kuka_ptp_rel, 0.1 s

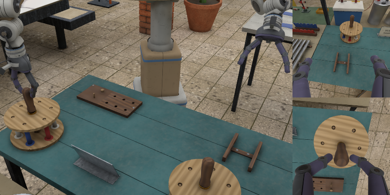R joints 69 51 -87 44 -71 0 -151, 399 -539 196, 0 0 -100, -59 -81 0, 37, tips 0 -27 146, 0 27 147. L joints 12 31 1 107 -62 -37 144, 493 268 308, 69 -37 -62, -47 -88 0, 126, tips 0 74 146, 0 -74 147. Torso joints 725. Base. Camera 1320 -217 776, -82 9 -57, 11 99 0

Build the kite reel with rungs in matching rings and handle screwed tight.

R: PTP_REL {A1 -0.07, A2 0.09, A3 0.02, A4 0.15, A5 0.05, A6 -0.02, A7 0.05}
R: GRIP(37.1)
